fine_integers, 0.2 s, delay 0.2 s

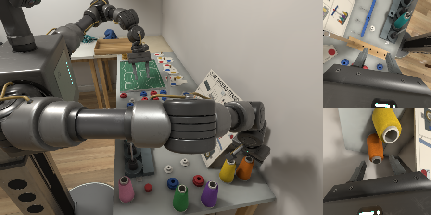R 745 -289 108, 38 17 -91, -42 91 0, 66. L 439 232 243, 2 -42 -91, -100 -6 0, 52. Base. Camera 291 -661 675, 22 79 -57, 96 -27 1
74483,-28860,10808,-5838,26538,1251,6593,43905,23222,24284,20447,-19190,4535,5246,0,0,0

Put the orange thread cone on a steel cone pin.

74427,-28881,7556,-5825,26519,1248,6593,43921,23218,24277,20445,-19188,4533,5247,0,0,0
